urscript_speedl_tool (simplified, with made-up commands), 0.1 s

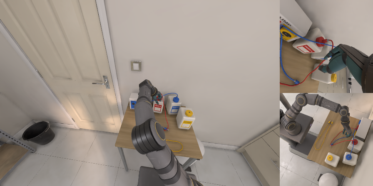R 145 490 510, 33 92 -23, 56 1 83, 15, tips 13 20 105, 13 58 105, 6 37 62. Base. Camera 699, 0 62 78, 100 0 0

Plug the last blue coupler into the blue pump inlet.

speedl(in_tool([0.015, -0.060, 0.203, 0.02, -0.14, 0.09]), a=5)
rq_move(208)
set_thumb([0.000, 0.000, 0.000])
set_index([0.000, 0.000, 0.000])
set_middle([0.000, 0.000, 0.000])
set_base([0.000, 0.000, 0.00])
